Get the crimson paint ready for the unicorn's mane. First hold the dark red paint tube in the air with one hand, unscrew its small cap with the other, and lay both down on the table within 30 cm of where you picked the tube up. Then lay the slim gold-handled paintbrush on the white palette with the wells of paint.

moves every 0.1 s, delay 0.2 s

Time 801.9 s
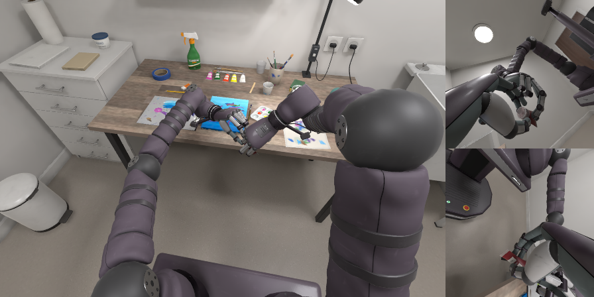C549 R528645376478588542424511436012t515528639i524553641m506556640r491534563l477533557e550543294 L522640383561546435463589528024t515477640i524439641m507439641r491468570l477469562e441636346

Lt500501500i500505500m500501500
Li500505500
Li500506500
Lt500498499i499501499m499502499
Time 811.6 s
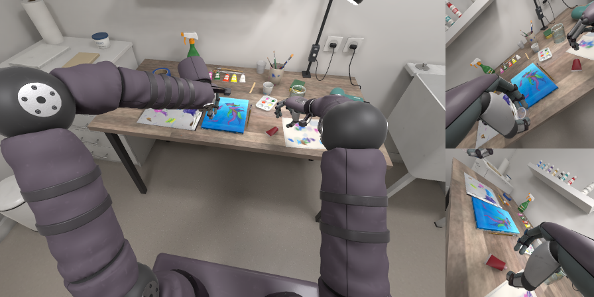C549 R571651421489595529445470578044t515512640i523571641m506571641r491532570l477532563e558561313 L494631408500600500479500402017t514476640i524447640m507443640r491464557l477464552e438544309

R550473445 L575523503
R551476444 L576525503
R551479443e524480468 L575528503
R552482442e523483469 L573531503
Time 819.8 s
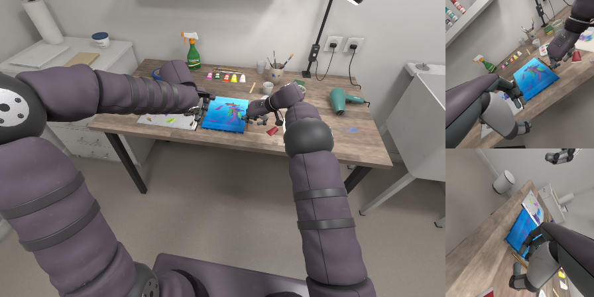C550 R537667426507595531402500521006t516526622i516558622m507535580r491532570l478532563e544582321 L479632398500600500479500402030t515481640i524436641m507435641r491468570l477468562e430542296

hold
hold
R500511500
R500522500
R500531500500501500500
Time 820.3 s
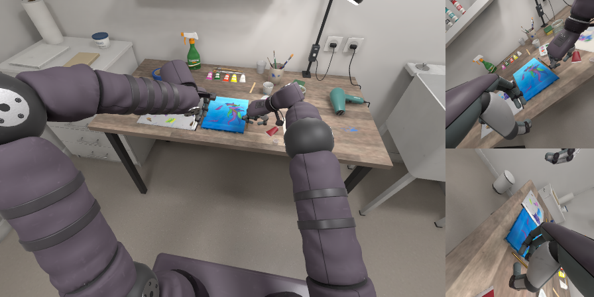C550 R537667426507595531402500521006t516526622i516558622m507535580r491532570l478532563e544582321 L479632398500600500479500402030t515481640i524436641m507435641r491468570l477468562e430542296

R500529500
R497522500
R493515499
R488508499
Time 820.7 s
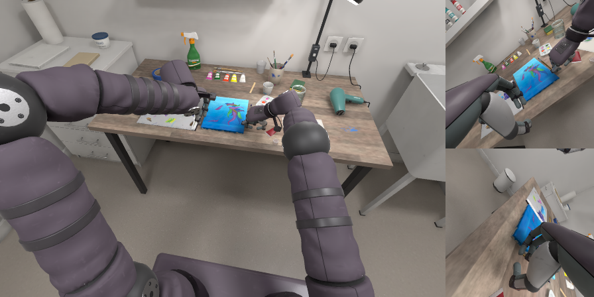C550 R537676427507595531402500522006t516526622i516558622m507535580r491532570l478532563e544587323 L479632398500600500479500402030t515481640i524436641m507435641r491468570l477468562e430542296

R486503498
R483501498
R483500499
R482500499
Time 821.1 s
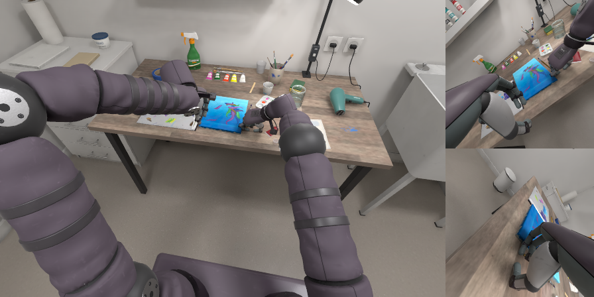C549 R537678431507595531403500522006t516526622i516558622m507535580r491532570l478532563e546587328 L482631402500600500478500402030t515481640i524436641m507435641r491468570l477468562e433541300

R483499499i500501501
R488499501
R495499504
R502499510i499502501
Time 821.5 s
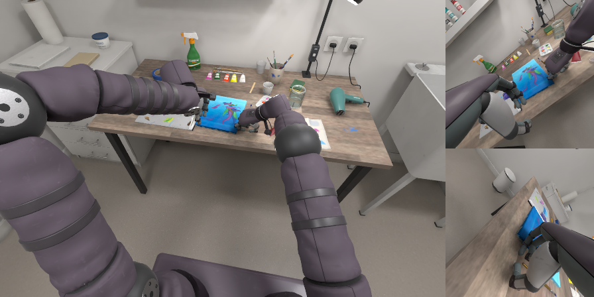C549 R532678431507595531403500522005t516526622i517557622m507534580r491532570l478532563e544587327 L482631402500600500478500402030t515481640i524436641m507435641r491468570l477468562e433541300

R506500514
R507499518500500500500i499502501 L501499499
R507499520i500501500
R506499521i500500499
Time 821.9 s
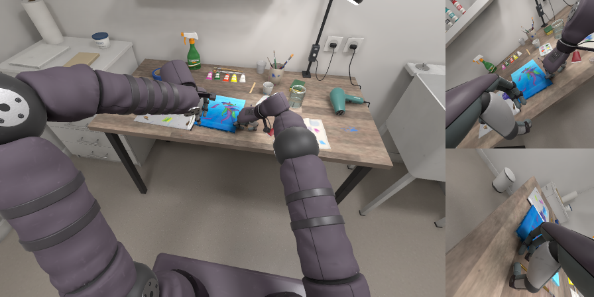C550 R528680430507595531402500522006t516526622i516558623m507535580r491532570l478532563e541592324 L479632398500600500479500402030t515481640i524436641m507435641r491468570l477468562e430542296

R505499519
R504500512i500499500
hold
R501499501 L500499499
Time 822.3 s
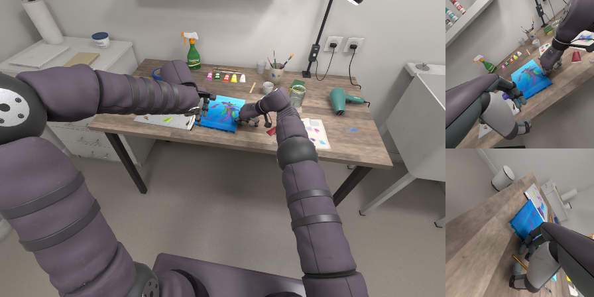C550 R530680437507595530402500522006t516526622i516558622m507535580r491532570l478532563e545603328 L479632398500600500479500402030t515481640i524436641m507435641r491468570l477468562e430542296

hold
hold
hold
R500500498
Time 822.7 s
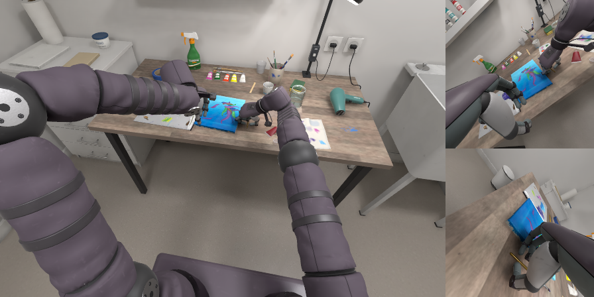C550 R530680438507595530402500522006t516526622i516558623m507535580r491532570l478532563e547607328 L479632398500600500479500402030t515481640i524436641m507435641r491468570l477468562e430542296

R500502498
R500504499
R500506499
R500499498
Ri500501500
hold
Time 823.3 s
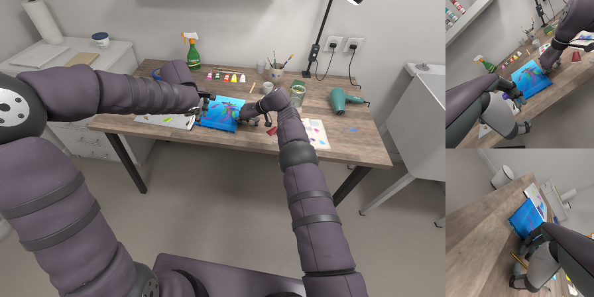C549 R534679443506595531402499522005t516526622i516557623m507534580r491532570l478532563e551607332 L482631402500600500478500402030t515481640i524436641m507435641r491468570l477468562e433541301

hold
hold
hold
Rt501505499i500496500
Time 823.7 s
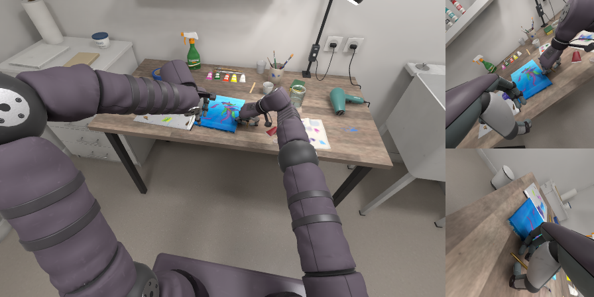C550 R530680438507595531402500522005t516526622i516558623m507534580r491532570l478532563e547607328 L479632398500600500479500402030t515481640i524436641m507435641r491468570l477468562e430542296

Rt501505500i500495500
hold
Ri501495500
Rt500501500i501495500
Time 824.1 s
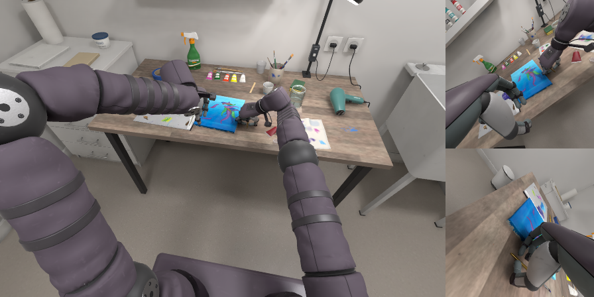C550 R530680438507595531402500522000t517530622i516555623m507534580r491532570l478532563e547607328 L479632398500600500479500402030t515481640i524436641m507435641r491468570l477468562e430542296

Rt500501500i500495500
Rt500502500i500495500
Rt500503500i500495500
Rt501503500
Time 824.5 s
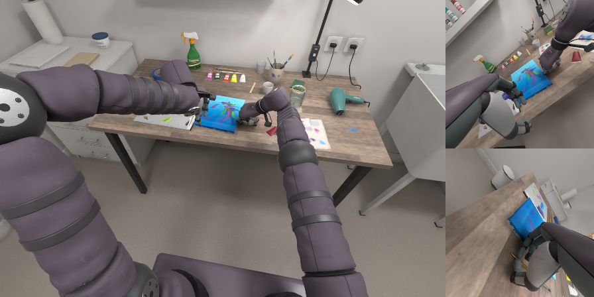C550 R530680438507595531402500522000t517532622i517550623m507534580r491532570l478532563e547607328 L479632398500600500479500402030t515481640i524436641m507435641r491468570l477468562e430542296

R501500499t500500499i500498498
Rt500502498i501496497m500501498r500500498l499500498
Rt500503498m500500496r500500496l500500497
Ri501495498m500500496l500500497
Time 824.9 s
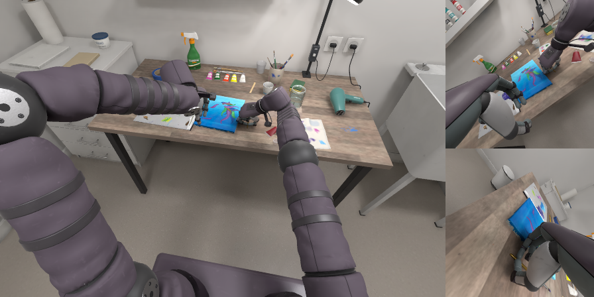C549 R534679442507595531402500522000t517532622i517548623m507534580r491532570l478532562e550606332 L482631402500600500478500402030t515481640i524436641m507435641r491468570l477468562e433541300

R500500499m500500496r500501496l500501497
Rm500500496r500501496l500501497
Rm500500496l500501497
Rm500500496r500501497l500501497
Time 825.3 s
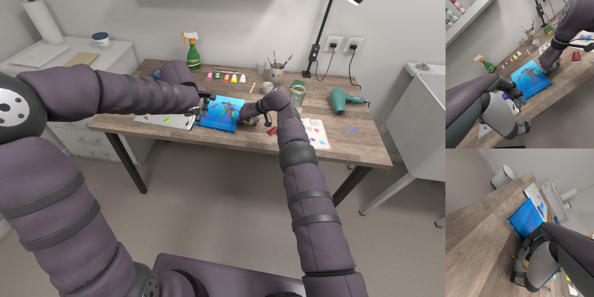C549 R534679442507595531402500522000t517532622i518548623m507535574r491533564l478532558e551606332 L483631402500600500478500402030t515481640i524436641m507435641r491468570l477468562e433541300

hold
Rm500501497r500501498l499501498
hold
hold
hold
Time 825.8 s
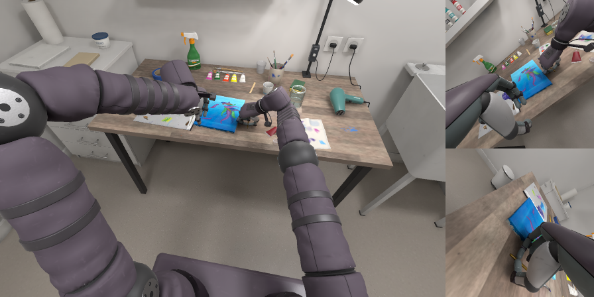C549 R534679443507595531402500522000t517532622i518548623m507536569r491534560l477534554e551607332 L482631402500600500478500402030t515481640i524436641m507435641r491468570l477468562e433541301

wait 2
R500498498
hold
R501496498
R500494499
R500491499t501505498m500501499r500501499l500501499
R500489499
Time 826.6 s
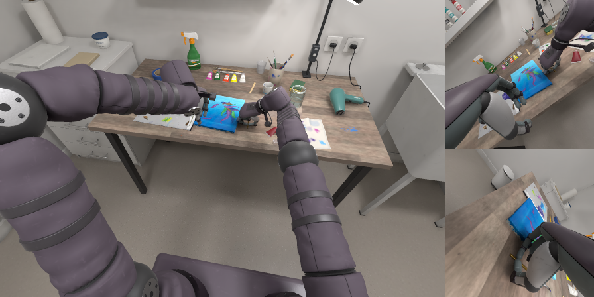C550 R530680438507595530402500522000t517531622i518547623m507536568r491535560l477534554e547607328 L479632398500600500479500402030t515481640i524436641m507435641r491468570l477468562e430542296

R501487498
R501487498
R501486498
R500487498
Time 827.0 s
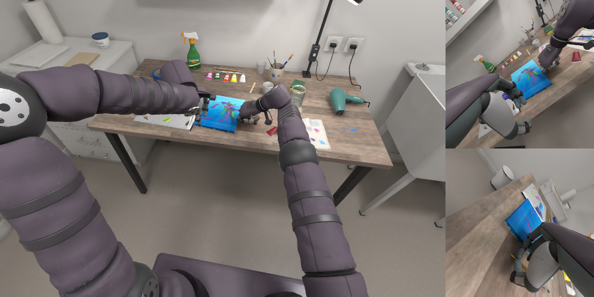C550 R530677438507595531402500522000t517532622i518547624m507537567r491535559l477535553e547606328 L479632398500600500479500402030t515481640i524436641m507435641r491468570l477468562e430542296

R500487498
R500488498
R500489499
R500491499
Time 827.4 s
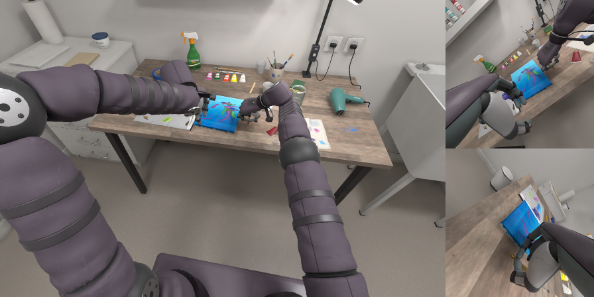C550 R530673438507595531402500522000t517532622i518547624m507537567r491535559l477535553e547604328 L479632398500600500479500402030t515481640i524436641m507435641r491468570l477468562e430542296

hold
hold
hold
hold
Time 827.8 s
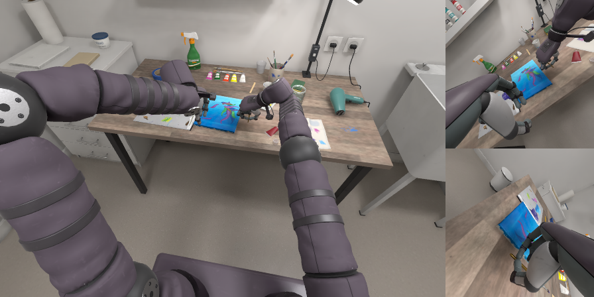C550 R530670438507595531402500522000t517532622i518547624m507537567r491535559l477535553e547603328 L479632398500600500479500402030t515481640i524436641m507435641r491468570l477468562e430542296

R505498505502505502500
R509497512505511504500
R513497519507517506500
R514498523509519507500
R515500525509520507500
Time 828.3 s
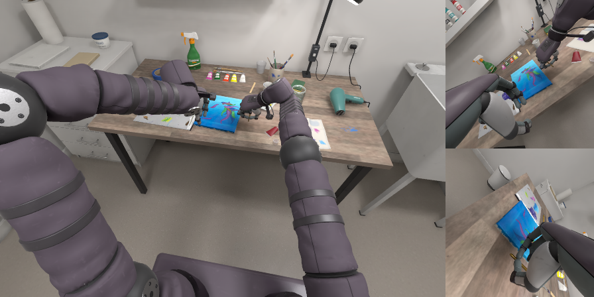C550 R531670440507595532403498526000t517532622i518547624m507537567r491535559l477535553e547602327 L479632398500600500479500402030t515481640i524436641m507435641r491468570l477468562e430542296

R517501527509521507500
R518503528509521507500
R517504528510521507500
R516507527510521507500
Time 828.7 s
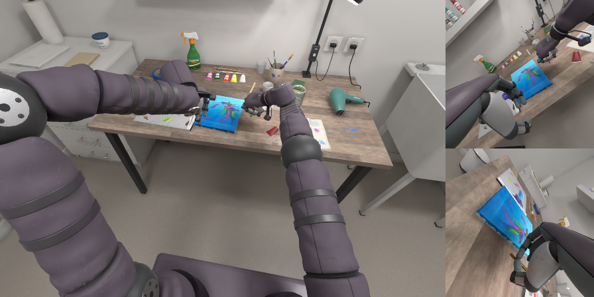C550 R536670449507592539412487546000t517532622i518547624m507537567r491535559l477535553e548602327 L479632398500600500479500402030t515481640i524436641m507435641r491468570l477468562e430542296

R516508525509521506500
R513510522508518505500
R511512518507515505500
R508513512505511503500
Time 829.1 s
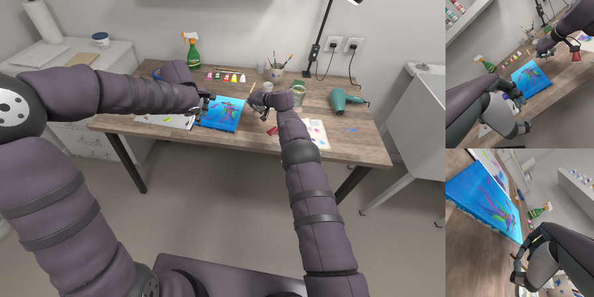C550 R542672458510588546426475563000t517532622i518547624m507537567r491535559l477535553e548607328 L479632398500600500479500402030t515481640i524436641m507435641r491468570l477468562e430542296

R505513507504507502500
R502508503502504501500
R501504500
hold
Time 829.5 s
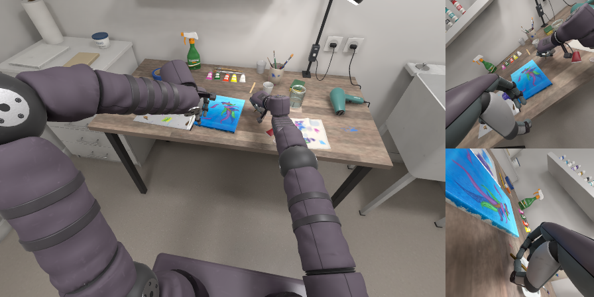C550 R545676464513586549437469571000t517532622i518547624m507537567r491535559l477535553e549614329 L479632398500600500479500402030t515481640i524436641m507435641r491468570l477468562e430542296

hold
hold
hold
hold
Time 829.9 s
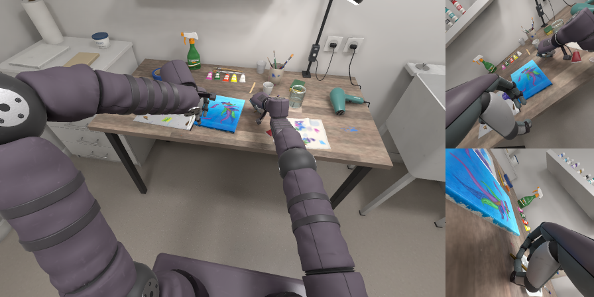C550 R545677464513586550439468572000t517532622i518547624m507537567r491535559l477535553e549616329 L479632398500600500479500402030t515481640i524436641m507435641r491468570l477468562e430542296

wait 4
R501500497t500503499i500497498
Rt500501499i500499499
Rt500499500i500501500
R500499498t500497500i500503500
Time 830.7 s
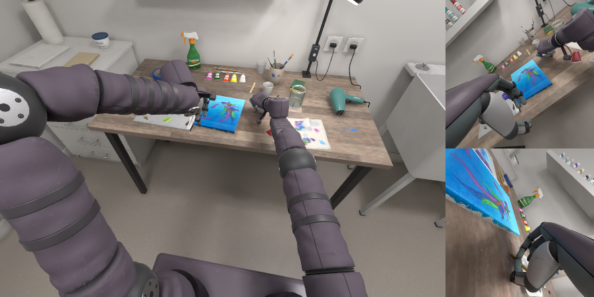C550 R545677464513586550439468572000t517531622i517547623m507537567r491535559l477535553e549615329 L479632398500600500479500402030t515481640i524436641m507435641r491468570l477468562e430542296

Rt500494500i500506500
Rt499493501i499511500m500499506r500498505l501498504
Rt499496500m500499507r500497507l501497506
Rm500500508r500497508l501497507
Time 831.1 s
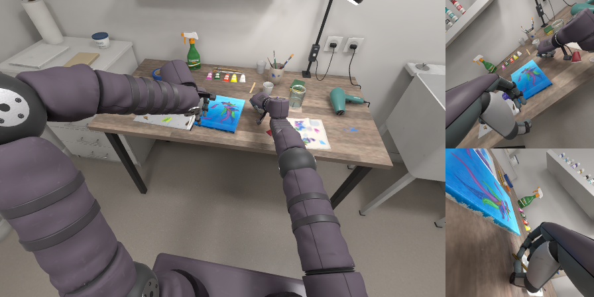C550 R545677464513586550439468572000t517528622i517551623m507537567r491535559l477535553e549615329 L479632398500600500479500402030t515481640i524436641m507435641r491468570l477468562e430542296

Rm500499506r500499506l500499505
Rm500499505l500500503
hold
Rr500500501l500500501
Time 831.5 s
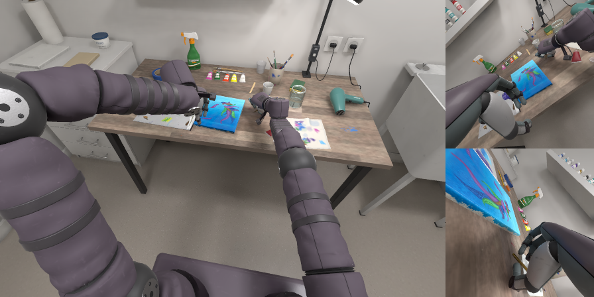C550 R545677464513586550439468572008t516524622i516560623m507536577r491532568l478532561e549615329 L479632398500600500479500402030t515481640i524436641m507435641r491468570l477468562e430542296

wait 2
R500490498 Lt500512500i500488500m500489500
R500481497 Lt500524500i500476500m500477500
R501470495i500499499 Lt500532500i500467500m500470500
R502465491 Lt500531498i500467500m500467500
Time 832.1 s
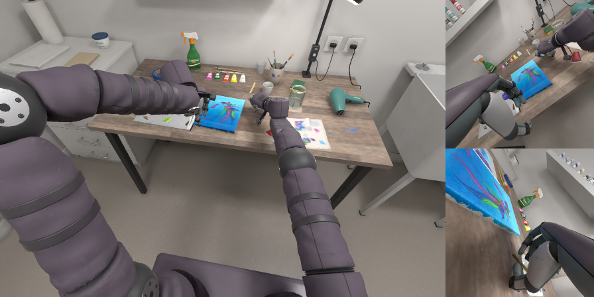C550 R545677464513586550439468572008t516524622i516560623m507535579r491532570l478532562e549615329 L479632398500600500479500402043t515487640i524429641m507429641r491468570l477468562e430542296

R506459479498501501500 Lt500521496
R510456465496501501500t500494500i499506500 Lt500510497
R515454450494502502500t499486503i498518505
R518457440493502502500t500481513i499528518
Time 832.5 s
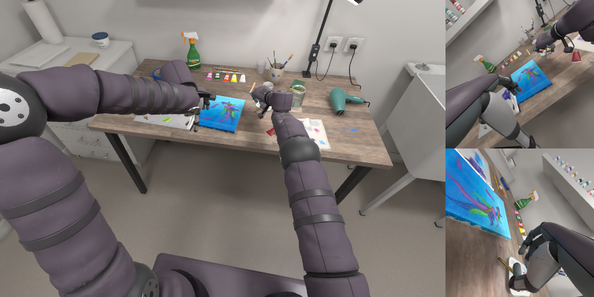C550 R546666461513586549439468572008t516524622i516559623m507535579r491532570l478532562e547603327 L479632398500600499479500402114t515523638i524391641m507392641r491468570l477468562e430542296

R520462434492503503500t500472517i500530516e498423462
R521465431492503503500t501466511i501532509
R521469429492503503500t501473502
R522470429492503503500t499486498
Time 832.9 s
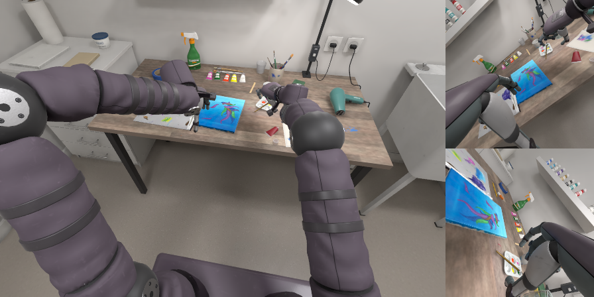C549 R555651446512589543442471576053t516496638i515593640m507535579r491532570l478532562e548574322 L482631402500600499478499402114t515524637i524391641m507391641r491468570l477468562e433541300

R522473428492503502500
R522474429492503502500e520452450
R521476431492503502500e522458450
R520479436492502503500e523465452
